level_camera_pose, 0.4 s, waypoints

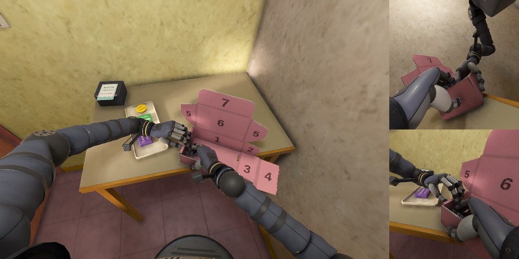R -18 609 320, -55 81 22, -4 -29 96, 34, tips 15 26 124, 22 77 126, 4 72 125, -13 70 122, -28 72 109. L -42 581 370, 77 59 -22, -58 80 14, 28, tips 15 -26 124, 21 -69 125, 4 -70 126, -13 -74 122, -28 -61 108. Base. Head 3 52. Camera 1441, 0 79 61, 100 0 0
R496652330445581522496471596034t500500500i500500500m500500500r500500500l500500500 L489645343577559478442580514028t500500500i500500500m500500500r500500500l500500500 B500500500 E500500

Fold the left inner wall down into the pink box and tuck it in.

R499648328449586508505494600028t500498500i499492500m500498500 L489639344564574480427567514025t500496501i500499500m500501499r501502499l500497501
